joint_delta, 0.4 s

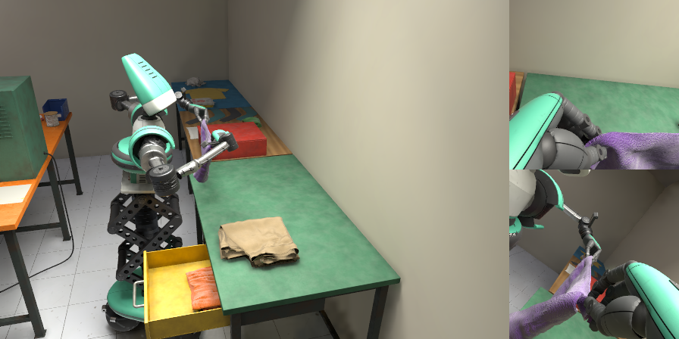R joints 69 88 -52 125 160 -63 -68, 323 -145 1138, -6 58 -82, -6 81 58, 0, tips 24 59 117, 21 73 125, 5 39 121, -13 56 122, -28 58 109. L joints 85 130 -74 138 146 -42 11, 325 284 1114, 6 -80 -60, -100 -8 0, 0, tips 15 -39 125, 21 -53 126, 2 -50 125, -13 -47 122, -28 -49 109. Torso joints 259. Base. Camera 72 -1836 1841, 23 87 -43, 97 -25 1

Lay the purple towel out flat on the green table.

R476531478529511519450500t495516489i500486497m500499499r500500500l500501500 L529518491512476478518501t505461479i497525488m503509494l500499500 B500500500
